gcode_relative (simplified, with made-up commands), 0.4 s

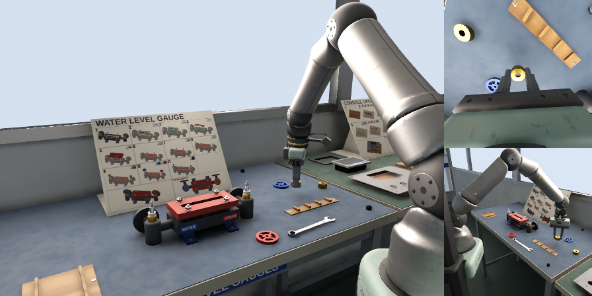R 200 -549 900, 0 0 -100, 19 98 0, 29. Camera 321 472 1262, 12 -96 -24, -99 -12 0

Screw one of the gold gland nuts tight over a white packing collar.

G91 G1 X60.0 Y65.1 Z42.8 A0.2 B-0.2 C33.1 S0.0
